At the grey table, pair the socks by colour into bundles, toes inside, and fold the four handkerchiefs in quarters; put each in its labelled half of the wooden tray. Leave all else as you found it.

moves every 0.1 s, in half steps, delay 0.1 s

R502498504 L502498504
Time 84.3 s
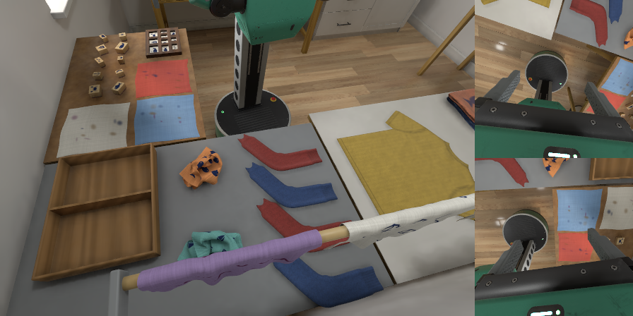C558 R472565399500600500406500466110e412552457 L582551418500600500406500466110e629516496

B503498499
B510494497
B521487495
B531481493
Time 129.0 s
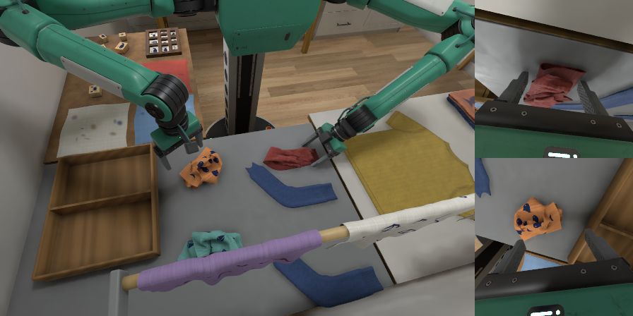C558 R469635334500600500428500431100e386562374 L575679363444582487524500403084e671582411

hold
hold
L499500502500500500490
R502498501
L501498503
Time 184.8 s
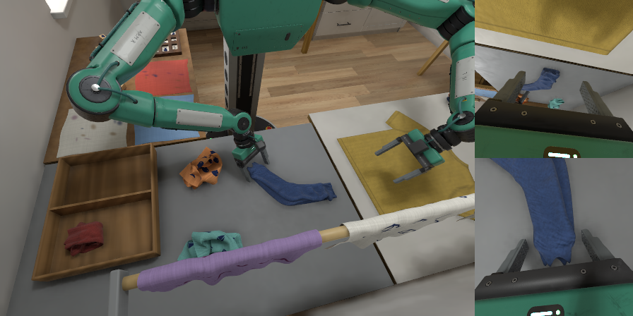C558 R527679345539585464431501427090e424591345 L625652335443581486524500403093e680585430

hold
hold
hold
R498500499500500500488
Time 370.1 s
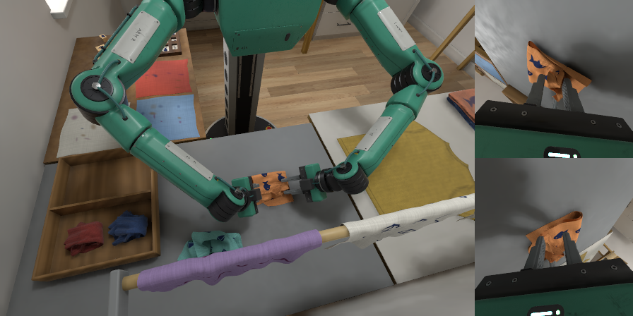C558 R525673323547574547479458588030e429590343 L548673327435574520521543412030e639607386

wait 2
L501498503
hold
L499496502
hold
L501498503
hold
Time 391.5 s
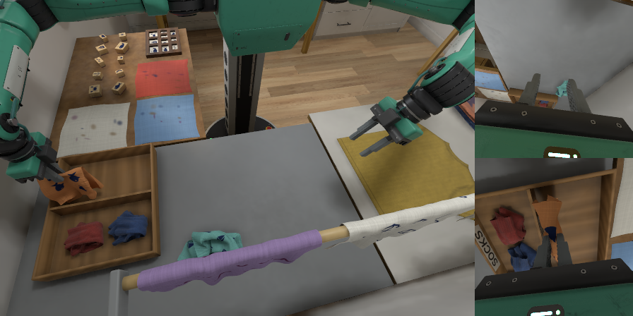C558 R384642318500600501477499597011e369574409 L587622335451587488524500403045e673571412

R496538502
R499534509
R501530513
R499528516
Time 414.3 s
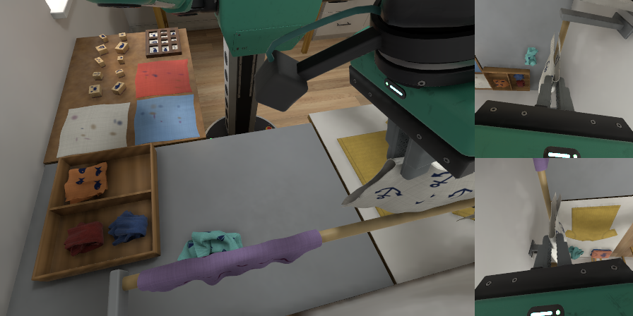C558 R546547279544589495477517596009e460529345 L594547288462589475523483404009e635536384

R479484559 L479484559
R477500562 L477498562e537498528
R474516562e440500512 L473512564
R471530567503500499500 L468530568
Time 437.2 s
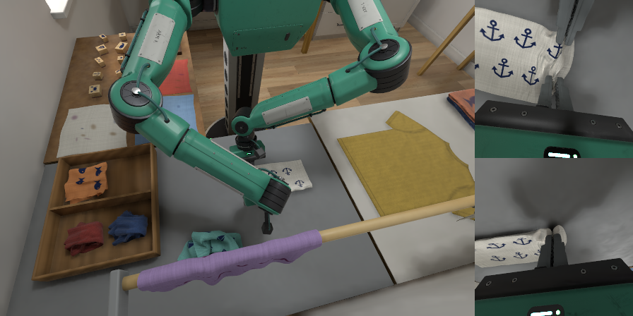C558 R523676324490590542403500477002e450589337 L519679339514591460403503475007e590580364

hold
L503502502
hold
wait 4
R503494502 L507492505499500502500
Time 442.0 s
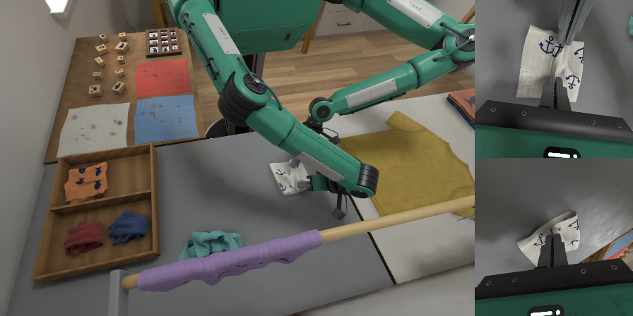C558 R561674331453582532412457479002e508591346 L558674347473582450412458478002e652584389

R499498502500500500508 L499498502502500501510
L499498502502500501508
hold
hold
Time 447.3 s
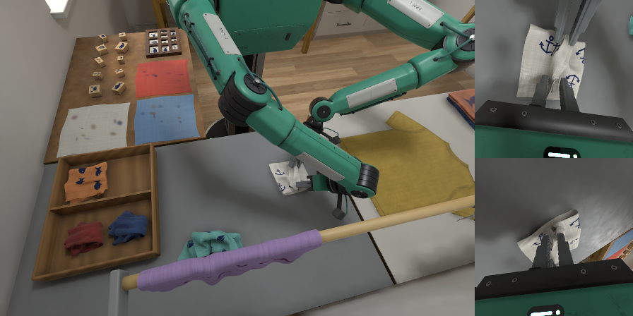C558 R561674331452582532412457479020e508591346 L558674347473582450412458478020e653584389

hold
R499498502500500500508 L497496501500500500508
R499496502 L499496502
hold
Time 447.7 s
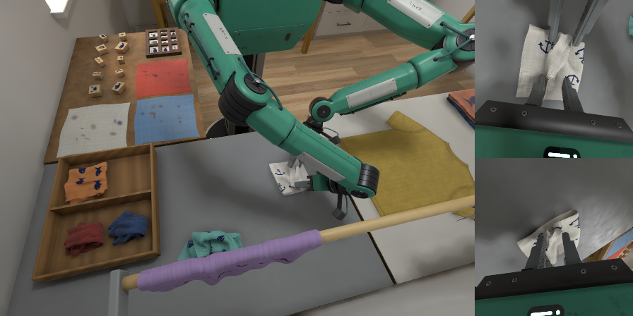C558 R561673331452582533412457479028e508591346 L558673347473582450412458478028e652584389

L499498502
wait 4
R494498501 L494498501
R492496502
hold
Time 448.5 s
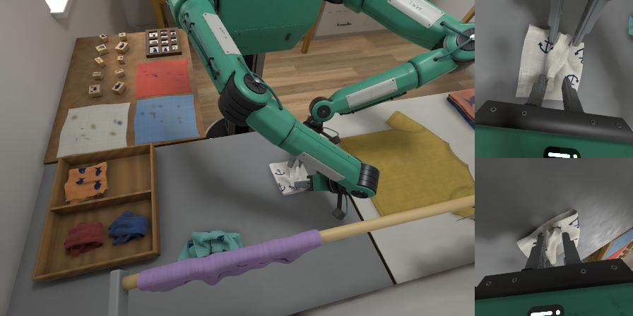C558 R561673331452582533412457479028e508591346 L558673347473582450412457478028e652584389

hold
hold
R507490505501500491500 L507488505501500491500
R514480505502500482500 L513480506504500483500
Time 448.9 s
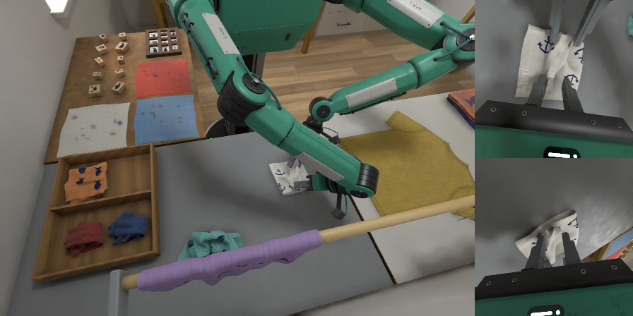C558 R561673331452582533412457479028e507590346 L558673347473582450412458478028e652584389

R508476503504500481500 L507478507504500481500
R501480503505500479500 L499478504505500479500
R496482502506500477500 L493480503506500477500
R489480502506500477500 L486482503506500477500
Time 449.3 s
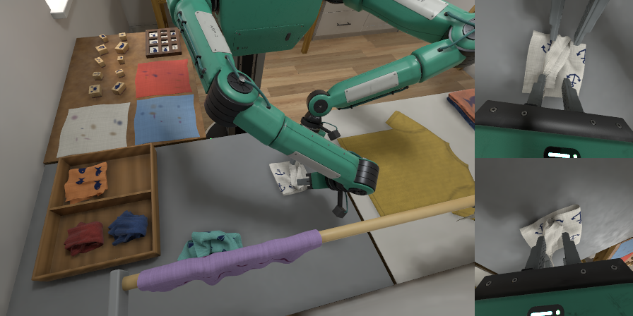C558 R563668331466587535406473477028e500587342 L560668348486587453407473477028e648575385

R480482501505500475500 L477482501506500477500e431462460
R477484501504500476500 L474482499504500476500e430466461
R483490500503500485500 L483490500504500483500e455480477
L494496501502500494500
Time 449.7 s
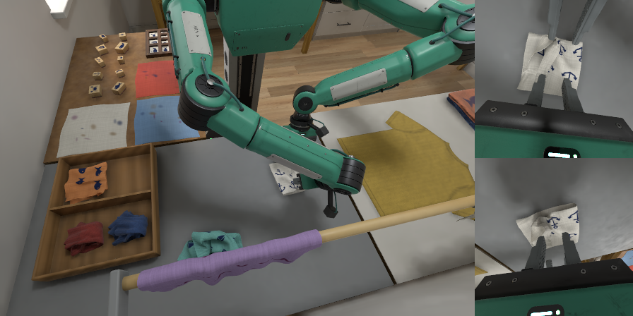C558 R559665331481590539403490476028e486585338 L556665348501590457403490476028e634567376

R502498504
hold
hold
hold
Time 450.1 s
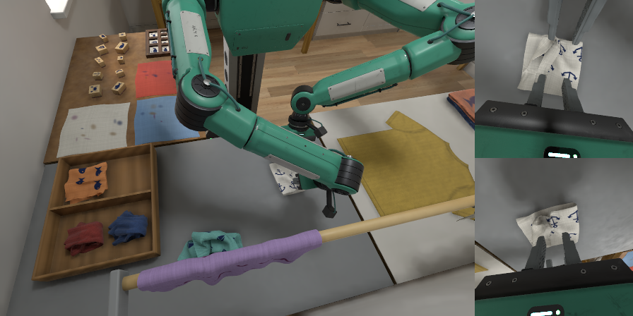C558 R559665331482590539403491476028e484585337 L556665347502591458403491476028e632566375

R481512504502500494491 L486512495502500494491
R467528506504500488486 L474526489502500489486
R463532504504500488500 L472530488502500489500
R472526502501500491500 L478526492501500491500
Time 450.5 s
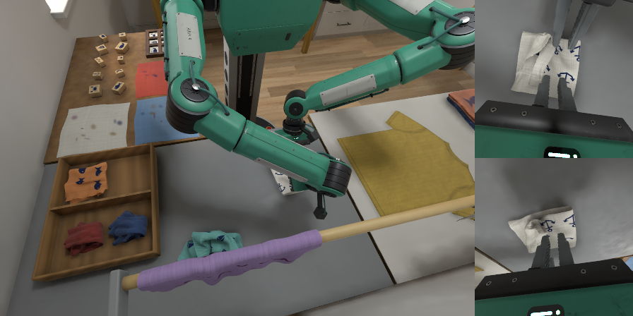C558 R555669331487590541403497476014e479587337 L552669345507591459403496476014e627568372

R485522504 L489522498
R494522505 L497522501
R498520503 L499522502500502500500
R499518502 L498518499
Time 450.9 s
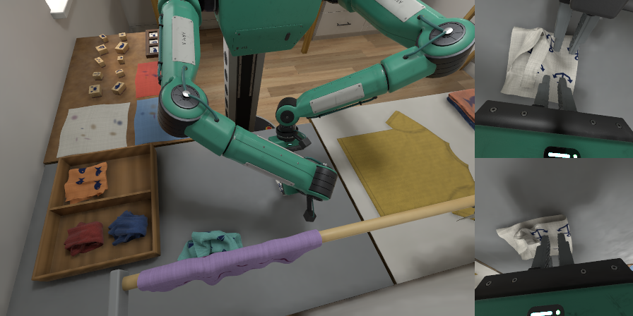C558 R552674332490591541403500476014e474590337 L550674345510591459403499476014e621572370

R499516502 L498516499
R498512503 L499514502
R499506502e507500500 L501508503
hold
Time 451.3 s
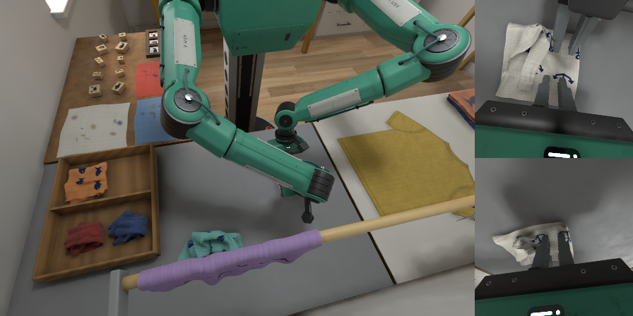C558 R551678332490590541403500476014e474593337 L550678344509591459403500477014e620575370

L499498502
hold
hold
hold
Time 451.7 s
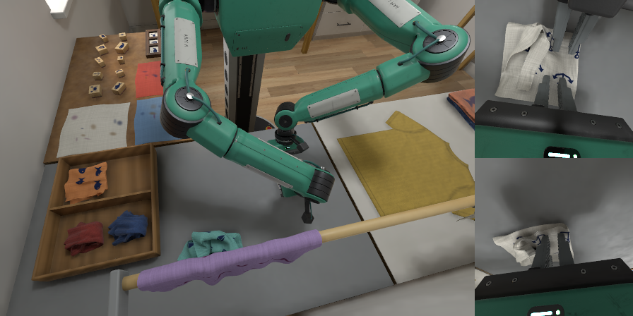C558 R551678331490591541403500476014e475592337 L550678344509591459403500477014e620576370

R501498503
hold
R501500503
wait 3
R505498503500500500509 L505498503500500500508
R509498504500500500519 L509498504500500500517
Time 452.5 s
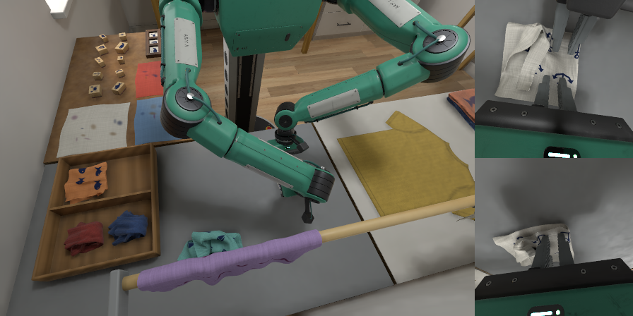C558 R552678332490591541403500476014e475592337 L550678344509591459403500477014e620576370

R511498505 L509498504
R509498504500500500509 L509498504500500500509
R509498504 L509498504
R511498502500500500510 L509500504500500500508
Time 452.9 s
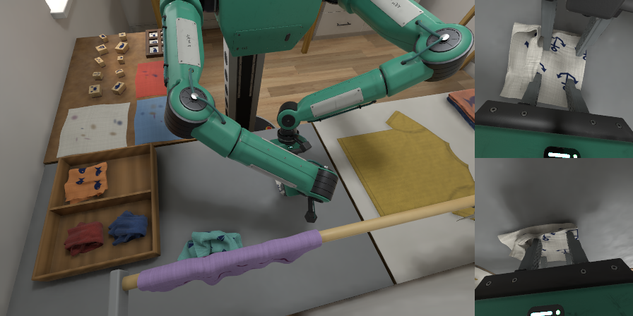C558 R554678332489590541403500476042e477592338 L552678345509591459403499477040e622575370

R512498504 L509500504
R511498505500500500510 L509498504500498500509
R509498504 L509498504
R509498504498500499509 L509498504500500500509
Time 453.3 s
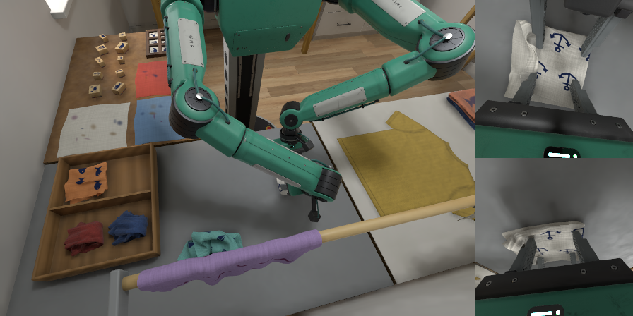C558 R556678333489590542403499476062e480593338 L554678345510591460403499476057e624575371

R509498504 L509498504
R509498504500500500510 L509498504498500499509
R509500504 L509500504
R509500504500500500509 L509500504500500500509
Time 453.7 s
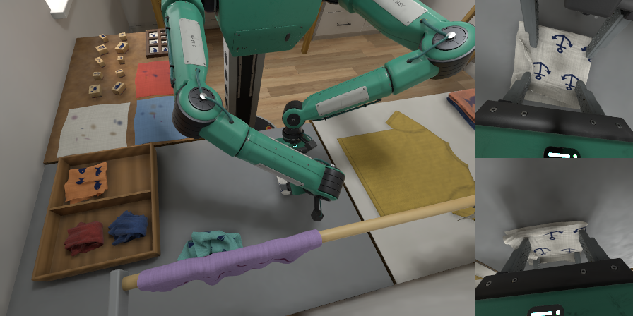C558 R559678333490590541403500476081e481593338 L557678346510591459403500476075e626575372

R509498504 L509498504
R509498504 L508498503
hold
R502498501 L502500501
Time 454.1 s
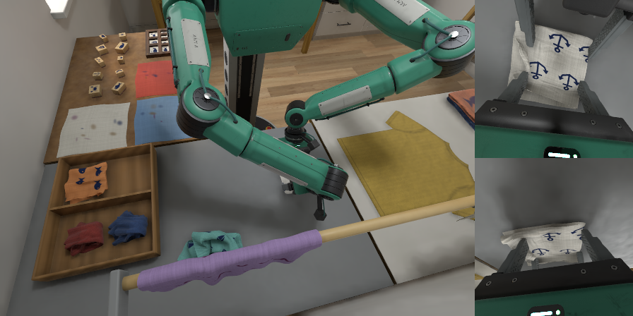C558 R561678334490590541403500476090e483594339 L558678346510591459403499476084e628574373

hold
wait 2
R496484502500500500497 L500484507
R493472503 L500470510
R492466502 L499464512
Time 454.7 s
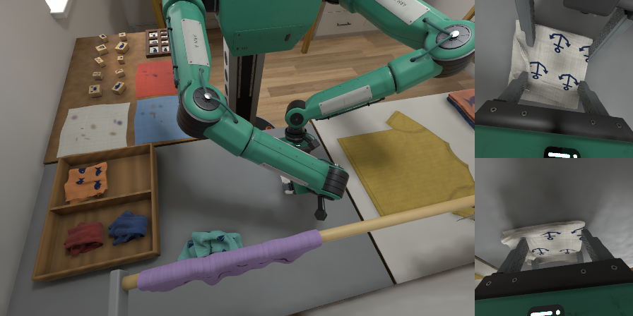C558 R561677334490590542403500476087e483593339 L559677347510591459403500476084e628574373

R491466503500500500497 L498466511e502472501
R492466502 L499466512
R493470503 L500468510
R496482502 L500482507
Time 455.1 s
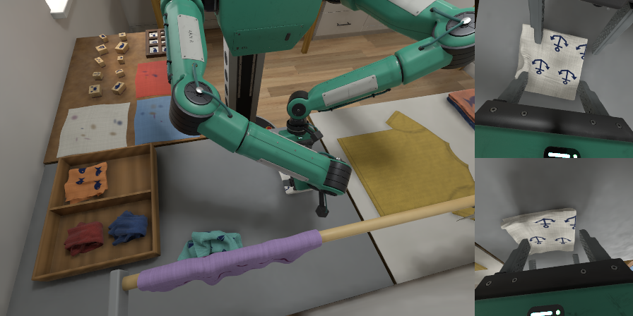C558 R559670334490591541403500476084e480588337 L559670349510591459403499476084e629568373

hold
R499498502
hold
R498498503498500499494 L502494504501498498495
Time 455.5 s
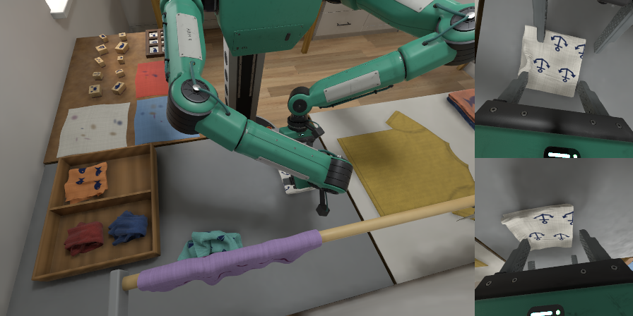C558 R559668334490590541403500476084e479587337 L559667349510591459403499476084e630566374

R494498505494500498500 L519478515509488501500
R488498506488500496487 L533460525515478506495
R487498508485500497500 L538454529517472507500
R487498508487500498495 L540454527517470507495
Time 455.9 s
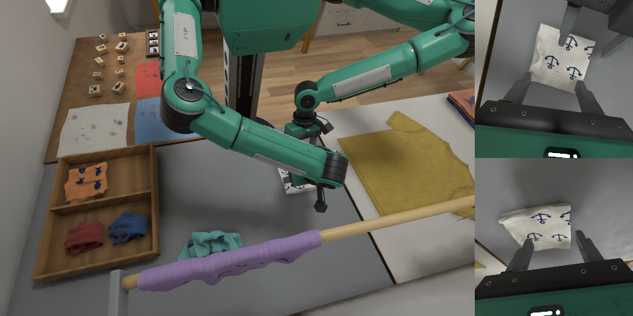C558 R557668334491593536403500476071e476586336 L564662353511594468406499465075e634563376

R490498508488500496500 L533456523517472507500
R493498507488500496497 L530458516517472507497
R493498507489500498500 L525460510516470509500
R493498507491500499496 L520462506516470511497
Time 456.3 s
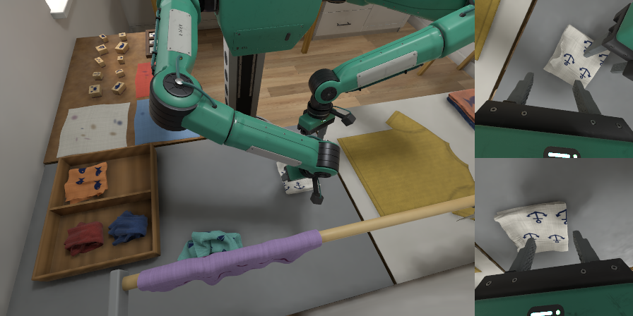C558 R555668336493596528403500476063e472583336 L570653357511598481415500447067e644557383

R493500507491500499500 L517464504516472511500
R493500507491500496496 L518464502515472510496e531488526
R494500505491500496500 L519464501514470512500e530490528
R495500507492500497497 L517464500513470513497
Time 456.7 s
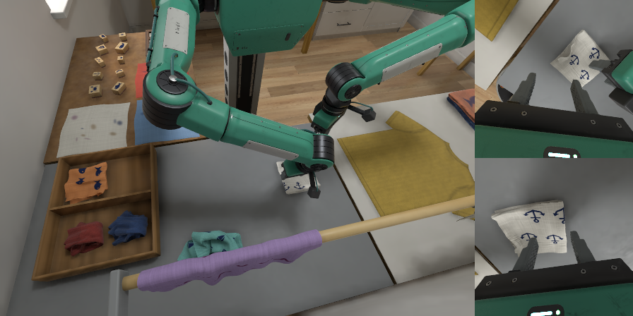C558 R554668337496598520403500477055e469581335 L575644358504600496431500427060e651554390

R497500508492500497500 L516466499513470513500
R495500507491500499497e496488499 L516466499510470514500
R493502507491500499500 L515468496510472514500
R494502508492500497497 L516468494509472516495
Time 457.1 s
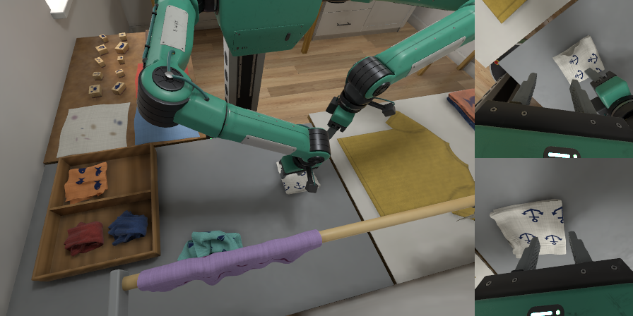C558 R553668338497599515403500477049e467579335 L578638358494600503448500415057e659554397

R494502505493500495500 L513468492509470516500
R497502505493500495500 L512470489506470516497
R497502505492500497500 L512470486506470516500
R495502507492500497496 L513472487506472516500
